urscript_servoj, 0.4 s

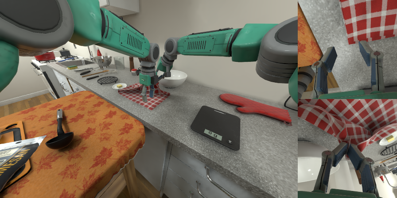R joints 118 5 55 52 -49 -54 -140, 735 -54 1034, 42 31 -86, 0 94 34, 3. L joints 131 -16 27 59 -12 -71 85, 584 3 984, -1 0 -100, 79 -62 -1, 45. Torso joints 228. Base. Head 0 31. Camera 135 -1 1254, 85 0 -53, 0 -100 0
servoj([2.0512, 0.0923, 0.9595, 0.9010, -0.8520, -0.9380, -2.4433]) # right
rq_move(247) # right
servoj([2.2829, -0.2747, 0.4735, 1.0315, -0.2021, -1.2429, 1.4813]) # left
rq_move(156) # left
set_torso([0.228])
set_base([0.000, 0.000, 0.0000])
set_head([0.0004, 0.5496])

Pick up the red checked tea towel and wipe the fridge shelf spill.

servoj([2.0423, 0.0972, 0.9472, 0.8865, -0.8504, -0.8679, -2.3596]) # right
rq_move(255) # right
servoj([2.1707, -0.3046, 0.5181, 0.8500, -0.2773, -1.3182, 1.5110]) # left
